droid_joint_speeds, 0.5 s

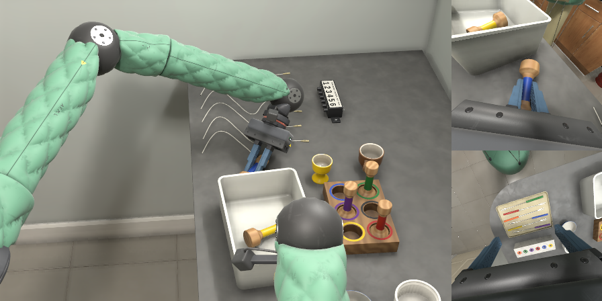R joints 109 21 -85 106 -70 96 -94, 635 93 299, 0 0 -100, 0 100 0, 110. L joints -49 110 19 75 150 -101 42, 604 715 23, -43 -67 -61, -84 55 -1, 17. Torso joints 520. Camera 527 -444 1131, 1 74 -67, 100 -2 -1

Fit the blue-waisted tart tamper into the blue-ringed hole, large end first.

[0.00, 0.00, 0.00, 0.00, 0.00, 0.00, 0.00, 0.00, 0.46, -0.11, -0.04, 0.19, -0.33, 0.03, 0.10, 1.00, 0.000]
